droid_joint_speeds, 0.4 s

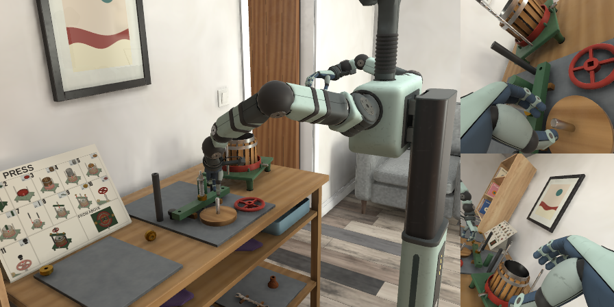R joints 153 92 48 104 41 -52 -83, 426 -297 354, 6 67 -74, 59 58 56, 60, tips 12 3 105, 17 75 105, 4 75 106, -10 76 102. L joints 144 65 9 102 20 -22 -98, 467 367 115, -1 1 -100, -71 71 1, 28, tips 13 -19 104, 20 -60 105, 5 -60 105, -8 -34 55. Torso joints 822. Base. Camera -352 1362 643, 58 -76 -30, -80 -59 -5

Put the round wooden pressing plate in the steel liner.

[0.00, 0.00, 0.00, 0.00, -0.01, 0.00, 0.00, 0.26, 0.000, 0.000, 0.000, 0.000, 0.000, 0.000, 0.000, 0.000, 0.000, 0.000, 0.000, 0.000, -0.30, -0.04, 0.09, -0.05, -0.18, 0.08, 0.01, 0.65, 0.000, 0.000, 0.000, 0.000, 0.000, 0.000, 0.000, 0.000, 0.000, 0.000, 0.000, 0.000, 0.000, 0.000, 0.000, 0.000]
